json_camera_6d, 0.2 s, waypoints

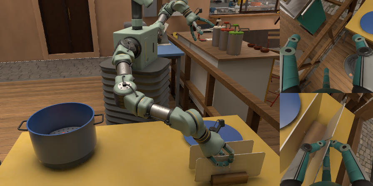R 325 252 848, 67 64 37, 11 41 -91, 3, tips 0 -10 147, 8 5 147, -8 5 147. L 418 -403 1505, 61 79 -2, -38 27 -88, 142, tips 0 82 147, 71 -41 147, -71 -41 147. Base. Camera 694, -3 -91 -41
{"right": {"position": [0.325, 0.252, 0.848], "rotation": [0.735, -0.647, -0.204, 0.107, 0.408, -0.907], "gripper": 0.003, "thumb": [0.000, -0.010, 0.147], "index": [0.008, 0.005, 0.147], "middle": [-0.008, 0.005, 0.147]}, "left": {"position": [0.418, -0.403, 1.505], "rotation": [0.695, -0.545, -0.469, -0.382, 0.273, -0.883], "gripper": 0.142, "thumb": [0.000, 0.082, 0.147], "index": [0.071, -0.041, 0.147], "middle": [-0.071, -0.041, 0.147]}, "base": [0.000, 0.000, 0.000]}

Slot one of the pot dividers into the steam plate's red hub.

{"right": {"position": [0.325, 0.251, 0.848], "rotation": [0.735, -0.647, -0.204, 0.107, 0.408, -0.907], "gripper": 0.010, "thumb": [0.000, 0.010, 0.134], "index": [-0.017, -0.010, 0.128], "middle": [0.016, -0.010, 0.128]}, "left": {"position": [0.418, -0.403, 1.505], "rotation": [0.695, -0.545, -0.469, -0.382, 0.273, -0.883], "gripper": 0.142, "thumb": [0.000, 0.082, 0.147], "index": [0.071, -0.041, 0.147], "middle": [-0.071, -0.041, 0.147]}, "base": [0.000, 0.000, 0.000]}
